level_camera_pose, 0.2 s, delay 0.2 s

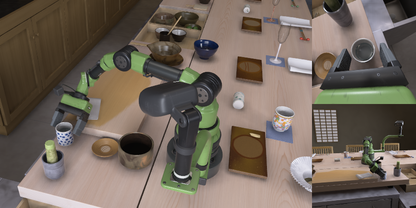R -258 710 843, -31 64 -70, -91 0 41, 76. Camera 1683, 3 58 82, 100 -6 0
R436678461469564430409500541076

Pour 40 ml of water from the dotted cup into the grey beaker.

R435679459468564430409500541076
